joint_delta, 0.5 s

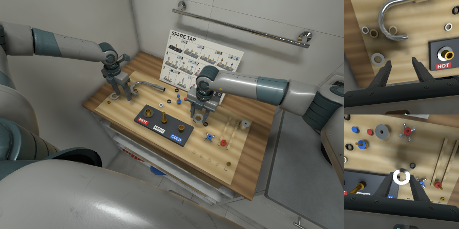R joints 75 5 -100 87 -105 79 -89, 547 83 88, 0 0 -100, -10 -99 0, 51. L joints 90 68 -123 99 85 -58 26, 519 501 82, 0 -1 -100, -10 -99 1, 67. Torso joints 825. Base. Head 24 56. Camera 120 32 737, 50 23 -83, 41 -91 0

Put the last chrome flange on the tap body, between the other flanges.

R482436488538478517604488 L455505513348575531327500 B500500500
